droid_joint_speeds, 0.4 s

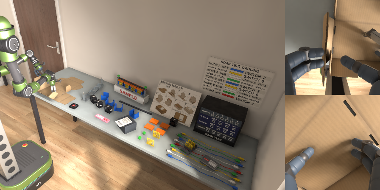R joints -20 -1 92 21 -57 141, 483 -43 20, 4 -4 -100, -62 -79 1, 73, tips 0 -46 146, 12 44 147, -12 44 146. L joints -6 0 110 39 -97 104, 473 109 135, 11 0 -99, 1 -100 0, 28, tips 0 23 129, 12 -23 131, -12 -22 131. Torso joints 708. Base. Camera -584 -1607 1143, 74 41 -54, 52 -85 7

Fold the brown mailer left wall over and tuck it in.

[0.00, 0.00, 0.00, 0.00, 0.00, 0.00, 0.45, 0.000, 0.001, 0.003, 0.000, 0.000, 0.000, 0.000, 0.000, 0.000, 0.04, 0.79, -1.20, -0.02, -0.14, 0.03, 0.73, 0.000, 0.009, 0.003, 0.000, -0.006, 0.000, 0.000, -0.009, 0.000, 0.000, 0.000, 0.000, 0.000]
